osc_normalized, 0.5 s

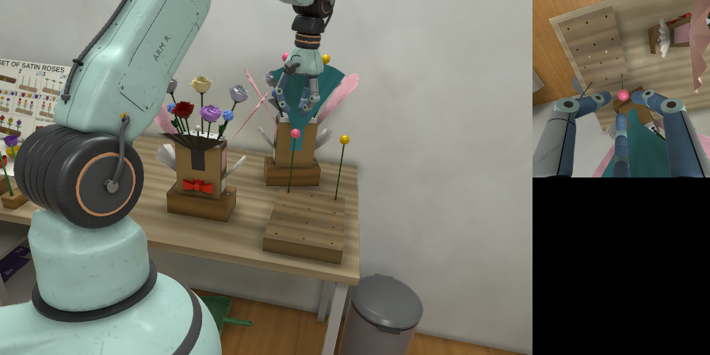R 344 -465 262, 1 4 -100, 96 27 1, 34, tips 0 -25 146, 22 13 147, -22 13 146. Base. Camera -524 -73 570, 83 -31 -47, -31 -95 7

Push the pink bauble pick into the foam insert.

[0.123, -0.050, -0.367, -0.037, 0.008, 0.113, 0.52, 0.000, 0.000, 0.000, 0.000, 0.000, 0.000, 0.000, 0.000, 0.000, 0.000, 0.000, 0.000]
